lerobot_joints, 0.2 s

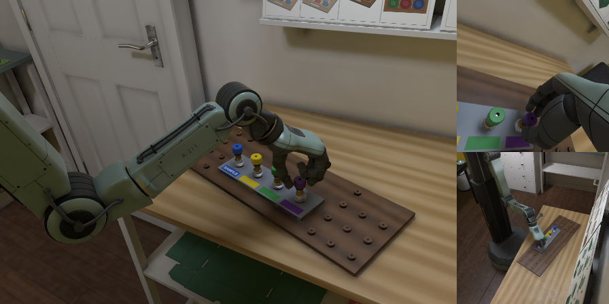R joints 11 10 102 -7 -76 10, 634 -108 890, -1 -1 -100, 93 -36 0, 29, tips 19 32 148, 31 80 150, 8 80 149, -14 49 79. Torso joints 706. Base. Camera 142 -632 1473, 43 70 -57, 80 -58 -12
{"j1.pos": 10.6, "j2.pos": 10.3, "j3.pos": 101.6, "j4.pos": -6.7, "j5.pos": -75.8, "j6.pos": 9.7, "grip.pos": 25, "thumb_x.pos": 19.1, "thumb_y.pos": 32.2, "thumb_z.pos": 148.3, "index_x.pos": 31.0, "index_y.pos": 79.9, "index_z.pos": 149.8, "middle_x.pos": 8.3, "middle_y.pos": 80.4, "middle_z.pos": 149.4, "ring_x.pos": -13.7, "ring_y.pos": 48.6, "ring_z.pos": 78.9, "t1.pos": 706.3, "forward.pos": 0.0, "left.pos": 0.0, "turn_left.pos": 0.0}

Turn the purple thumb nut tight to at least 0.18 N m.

{"j1.pos": 15.4, "j2.pos": 11.0, "j3.pos": 100.5, "j4.pos": 6.7, "j5.pos": -75.2, "j6.pos": -9.9, "grip.pos": 25, "thumb_x.pos": 19.1, "thumb_y.pos": 31.6, "thumb_z.pos": 148.5, "index_x.pos": 31.0, "index_y.pos": 79.8, "index_z.pos": 149.8, "middle_x.pos": 8.3, "middle_y.pos": 80.4, "middle_z.pos": 149.4, "ring_x.pos": -13.7, "ring_y.pos": 48.6, "ring_z.pos": 79.9, "t1.pos": 706.3, "forward.pos": -0.1, "left.pos": 0.0, "turn_left.pos": 0.0}
